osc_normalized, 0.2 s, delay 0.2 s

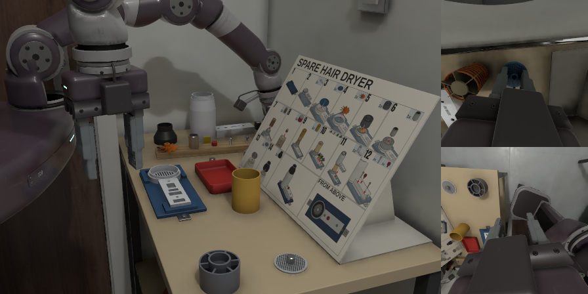R 286 -192 203, 0 0 -100, -86 -50 0, 52. L 607 378 18, 21 0 -98, 3 -100 0, 30. Base. Camera 411 -738 429, 3 93 -35, 100 -3 0

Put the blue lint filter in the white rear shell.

[0.000, -0.002, -0.003, 0.000, 0.000, 0.000, -0.10, 0.000, 0.000, 0.000, 0.000, 0.000, 0.000, 0.36, 0.000, 0.000, 0.000]
